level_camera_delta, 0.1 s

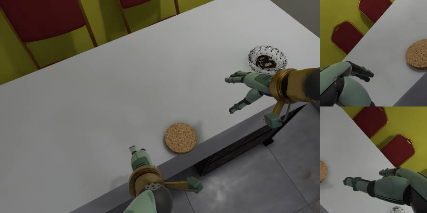R 182 469 278, 0 100 0, -46 0 89, 65, tips 62 33 94, 20 109 93, 3 112 100. L -64 533 129, 0 100 0, 46 0 -89, 81, tips 13 10 103, 18 -89 104, 3 -90 105. Camera 1420, -5 87 50, 100 6 0

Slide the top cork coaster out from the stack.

R500500500500500500459t486554469i502511490m500513490 L500500500500500500500
